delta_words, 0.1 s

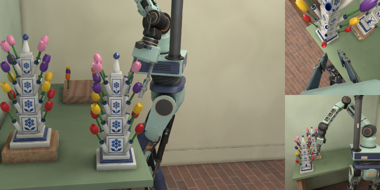R -18 412 1413, -27 93 -23, -95 -22 21, 42. Base. Camera 643, 1 29 96, 100 -3 0

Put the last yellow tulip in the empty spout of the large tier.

R left 28 up 7 away 46 tipaway 1 cw 1 tipright 2 B500500500
